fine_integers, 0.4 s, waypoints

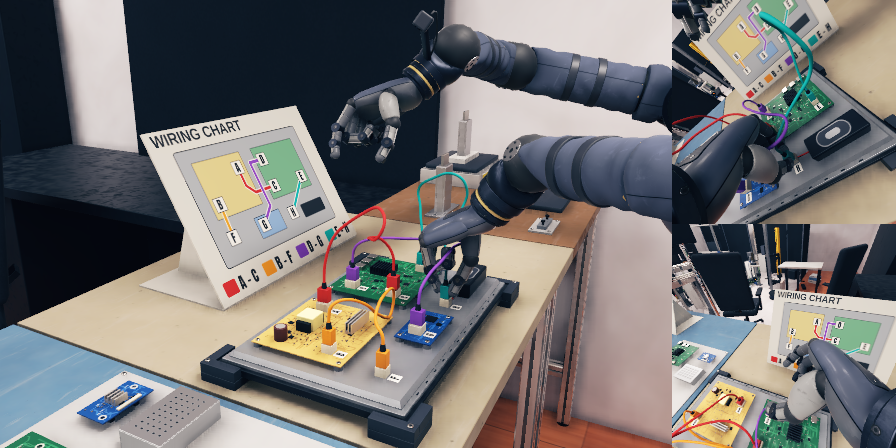R 604 181 244, 11 60 -79, 98 -21 -2, 40, tips 15 9 124, 15 84 126, 7 44 74, -10 40 66, -22 39 59. L 455 240 66, 0 0 -100, -97 23 0, 0, tips 15 -39 124, 16 -61 124, 7 -45 62, -10 -43 56, -22 -41 51. Camera 383 1068 425, 26 -91 -31, -96 -28 0
60417,18103,24396,-20512,-16495,-6844,4024,1536,880,12432,1509,8427,12556,661,4381,7383,-995,4016,6596,-2156,3915,5922,45497,23955,6638,-19451,24643,-15,0,1474,-3904,12369,1562,-6112,12396,675,-4486,6250,-1012,-4312,5588,-2196,-4140,5113

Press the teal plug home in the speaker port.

60426,18083,24364,-20631,-16347,-6834,4000,1546,968,12432,1517,8423,12547,656,4399,7413,-1002,4027,6524,-2144,3891,5940,45560,23890,6289,-19448,24643,-6,3498,1496,-1105,12432,1485,-8159,12513,676,-4369,6972,-1002,-4118,6286,-2096,-3940,5713
